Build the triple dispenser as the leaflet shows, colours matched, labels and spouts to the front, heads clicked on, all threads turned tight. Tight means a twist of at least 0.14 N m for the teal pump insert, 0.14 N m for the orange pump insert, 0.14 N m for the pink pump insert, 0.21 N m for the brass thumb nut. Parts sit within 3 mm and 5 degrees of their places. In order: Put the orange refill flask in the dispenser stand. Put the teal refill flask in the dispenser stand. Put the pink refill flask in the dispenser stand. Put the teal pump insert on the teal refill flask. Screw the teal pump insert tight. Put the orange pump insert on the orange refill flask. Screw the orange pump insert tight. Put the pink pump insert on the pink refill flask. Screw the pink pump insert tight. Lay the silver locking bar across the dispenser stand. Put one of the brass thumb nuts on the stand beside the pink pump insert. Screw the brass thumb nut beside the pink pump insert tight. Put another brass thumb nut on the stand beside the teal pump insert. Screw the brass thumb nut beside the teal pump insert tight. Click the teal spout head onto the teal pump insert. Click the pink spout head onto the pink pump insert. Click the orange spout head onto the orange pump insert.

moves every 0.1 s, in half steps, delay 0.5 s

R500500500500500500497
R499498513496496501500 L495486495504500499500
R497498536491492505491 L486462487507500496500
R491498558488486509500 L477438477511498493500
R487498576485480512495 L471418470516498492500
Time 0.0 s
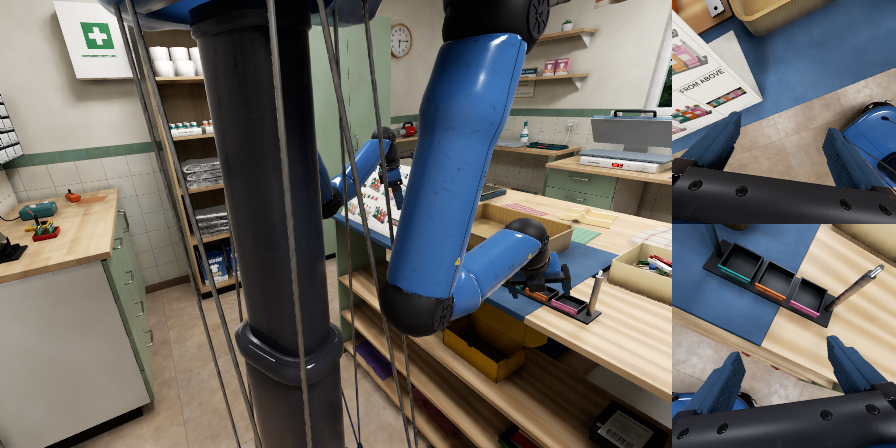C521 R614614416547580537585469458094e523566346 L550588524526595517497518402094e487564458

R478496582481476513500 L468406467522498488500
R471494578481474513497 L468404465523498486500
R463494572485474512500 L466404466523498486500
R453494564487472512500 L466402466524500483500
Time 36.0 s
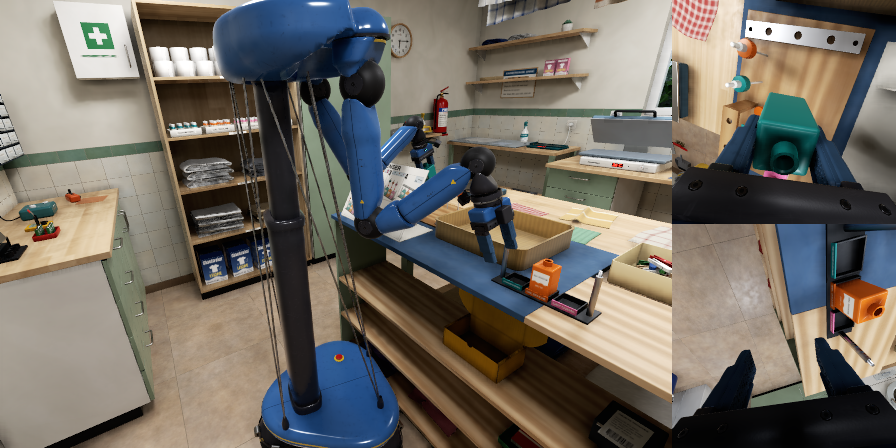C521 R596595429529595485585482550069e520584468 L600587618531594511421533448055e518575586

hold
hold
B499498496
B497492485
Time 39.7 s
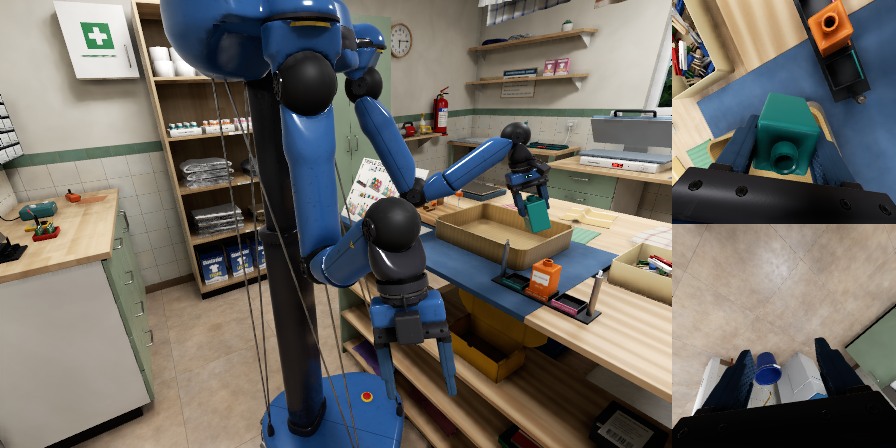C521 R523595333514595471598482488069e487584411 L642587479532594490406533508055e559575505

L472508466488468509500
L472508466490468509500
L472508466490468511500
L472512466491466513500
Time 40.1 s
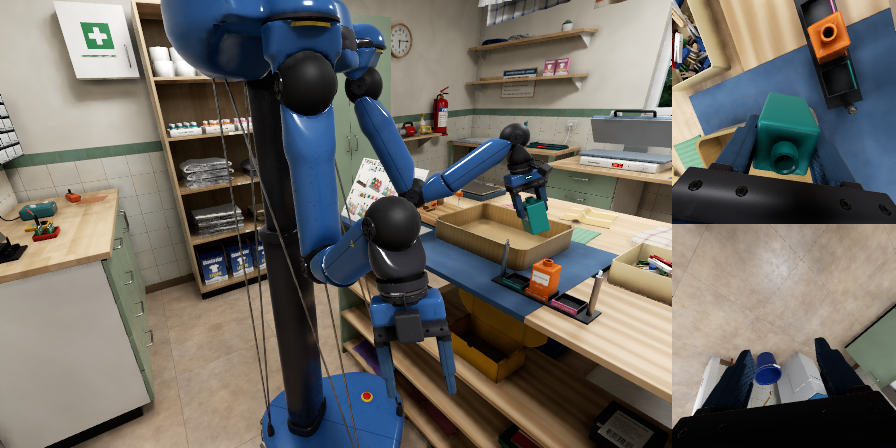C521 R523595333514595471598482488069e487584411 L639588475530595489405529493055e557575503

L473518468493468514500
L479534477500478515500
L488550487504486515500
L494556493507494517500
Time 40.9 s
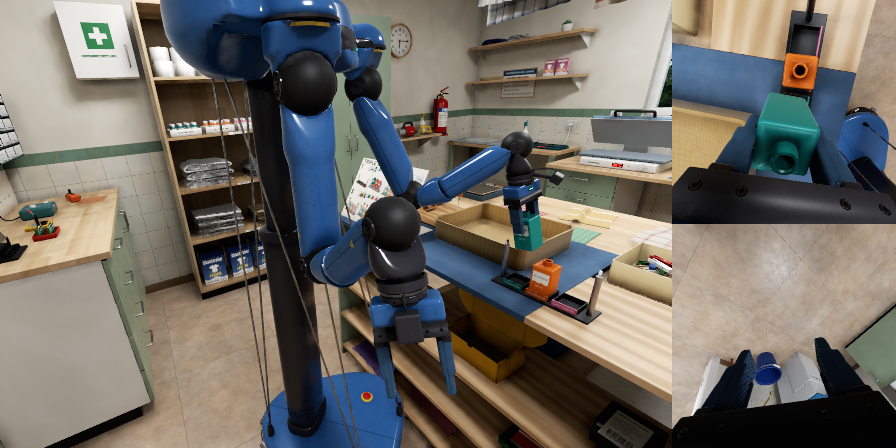C521 R523595333514595471598482488069e487584411 L627596461518598491415511448055e554576499

L498530501504500507500
L498516501
L500504500501500502500
hold
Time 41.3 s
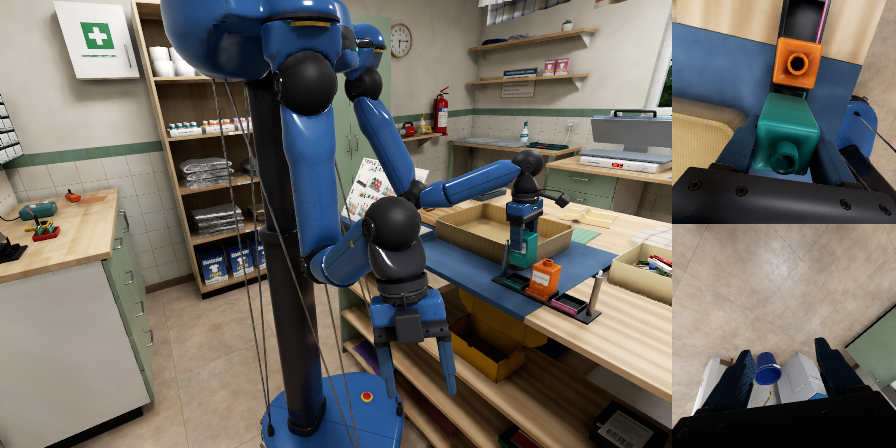C521 R523595333514595471598482488069e487584411 L627609461505600497415503447055e557574498

hold
hold
hold
hold
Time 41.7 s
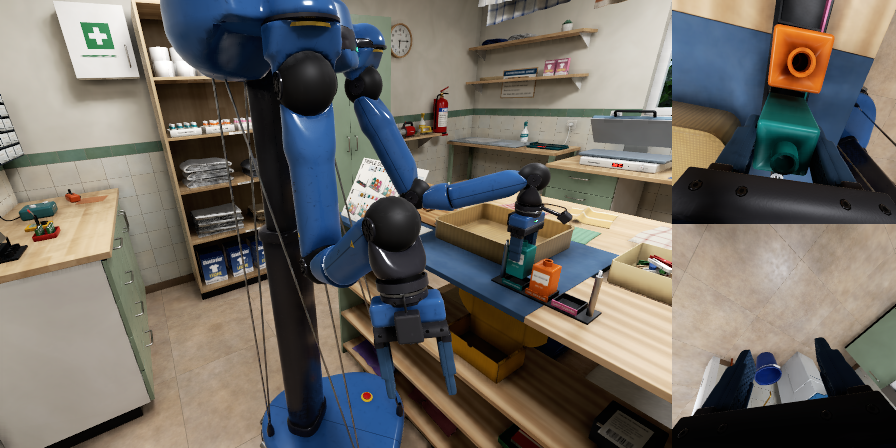C521 R523595333514595471598482488069e487584411 L627615461500600500415500447055e558574497

L501500502
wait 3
L498508499
L498516499
L499518498
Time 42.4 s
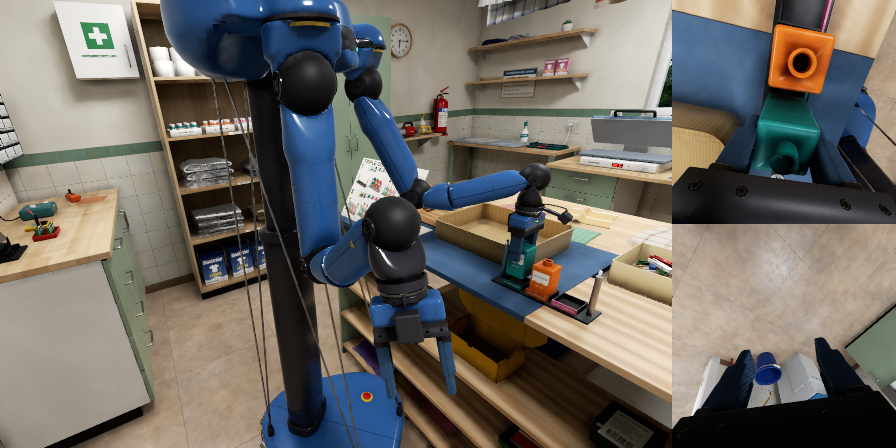C521 R523595333514595471598482488069e487584411 L627615461500600500415500447055e558574497

L500516500
L500516500
L500516500
L500514500
L500512500
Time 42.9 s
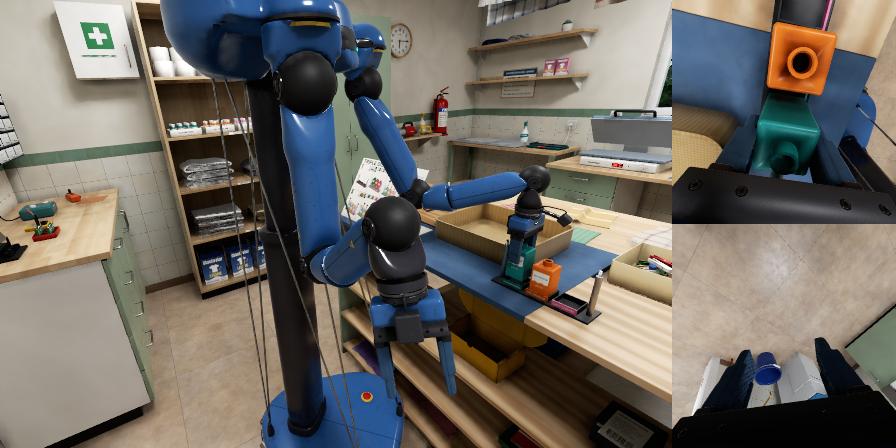C521 R523595333514595471598482488069e487584411 L627617461500600500415500447055e557574497

L500508500
L500504500
hold
hold
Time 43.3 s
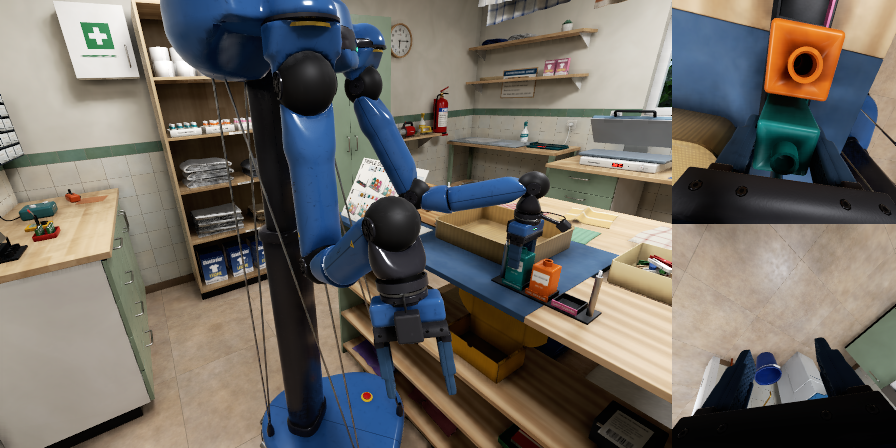C521 R523595333514595471598482488069e487584411 L627621461500600500415500447055e557574498

L500500500500500500513
hold
hold
hold
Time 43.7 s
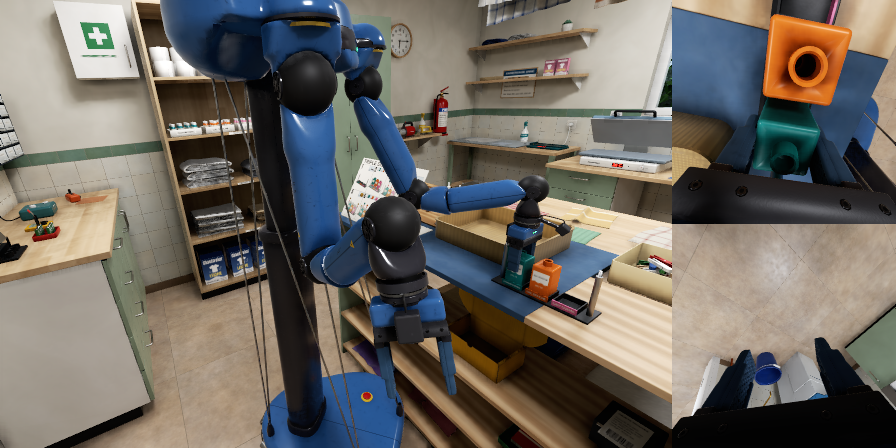C521 R523595333514595471598482488069e487584411 L627623461500600500415500447055e557574498

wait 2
L500496500
L498480501
L501458502
L504434507499500496500
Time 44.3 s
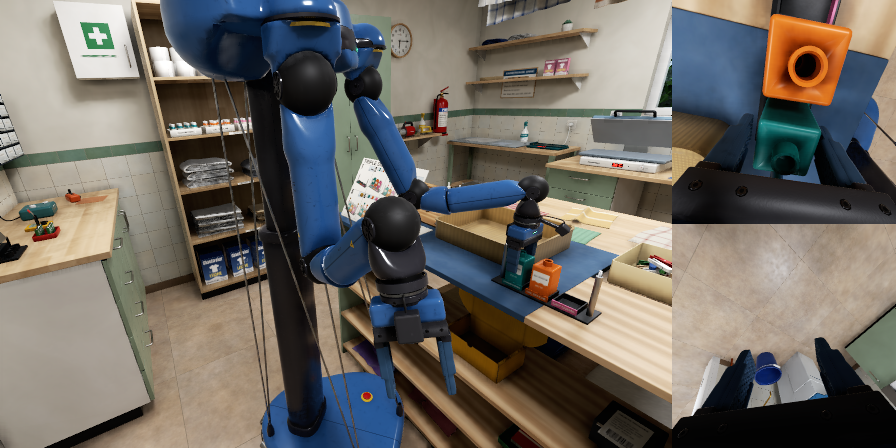C521 R523595333514595471598482488069e487584411 L627623461500600500415500447068e557574498

L508418516497500490504
L517418533493500481500
L526424551490500472506
L523434572492500471500
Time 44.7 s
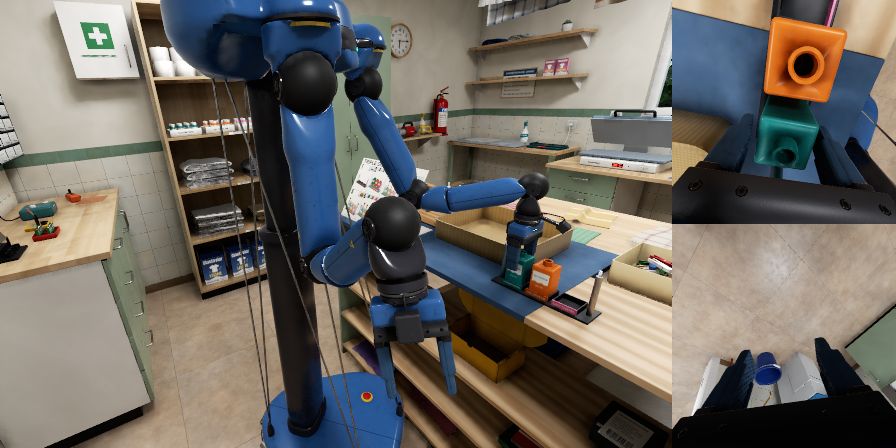C521 R523595333514595471598482488069e487584411 L627618461500600500415500447068e557574497

L517446587497500474500
L509462597501500479500
L503474603504500484500
L495484607509500487500
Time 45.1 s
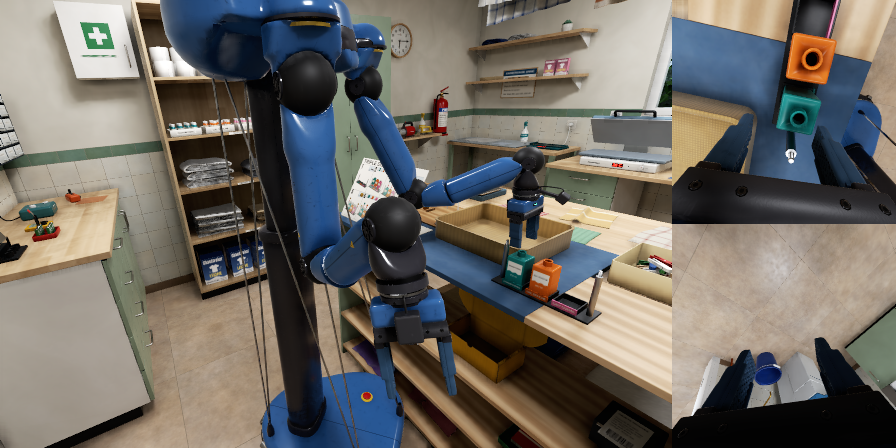C521 R523595333514595471598482488069e487584411 L631601467514599495416509447068e556575501

L491490608510498491500
L487496607511498493500
L485498607513500494500
L485500607514498496500
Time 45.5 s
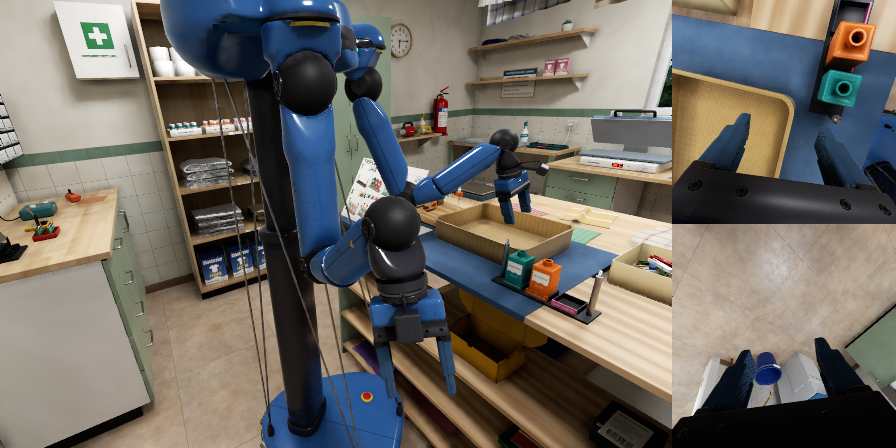C521 R523595333514595471598482488069e487584411 L633591488530595494418523447074e550579509

L486500609514498496500
L486500609514498496500
L485500607511498495500
L483500608511498495500
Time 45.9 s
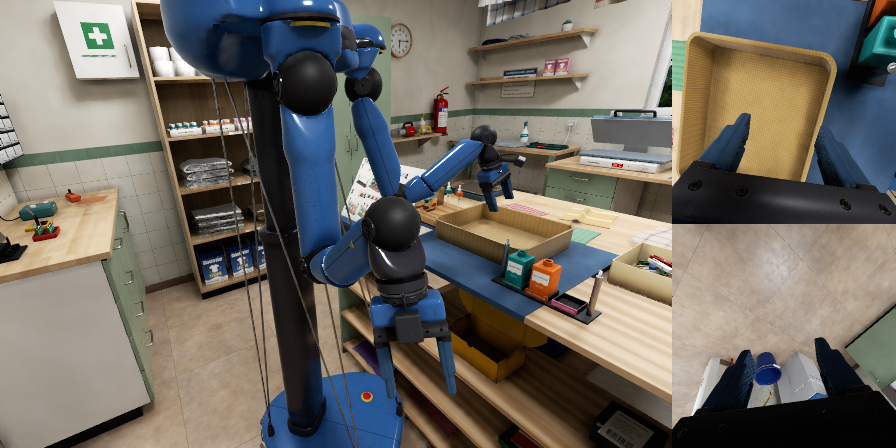C521 R523595333514595471598482488069e487584411 L630590512536593501420532449074e544581515

L483500608512498497500
L481500607512498499500
L480500605510498499500
L478500605509498502500
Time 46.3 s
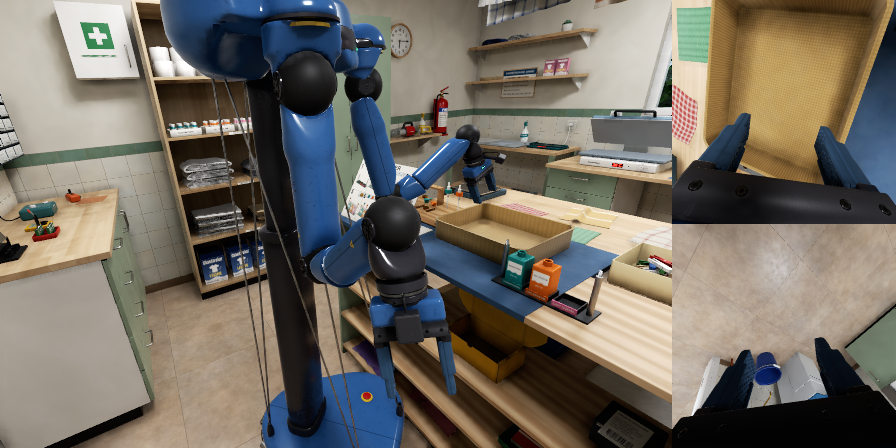C521 R523595333514595471598482488069e487584411 L627590536539591510422539451074e540582520

L474500606509498504500
L472500605507500504500
L470500603507500504500
L468498604506498507500
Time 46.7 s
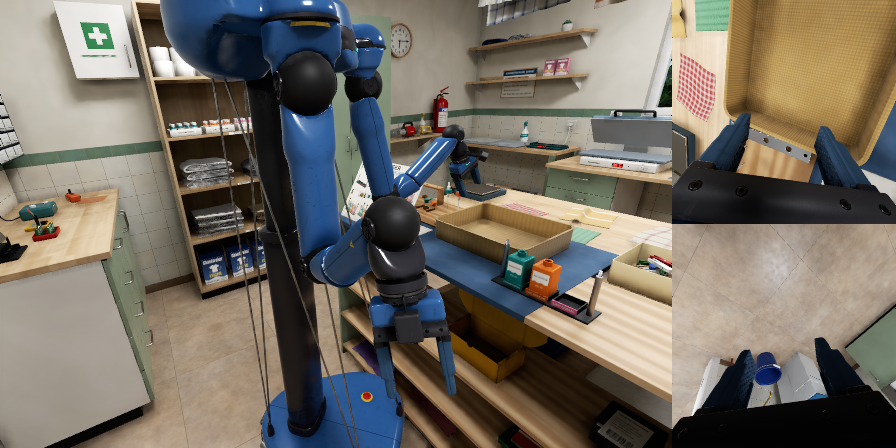C521 R523595333514595471598482488069e487584411 L623590559541590517423544453074e538582524

L467500602505498509500
L465500602505498509500
L463500601503498512500
L462500599503498512500
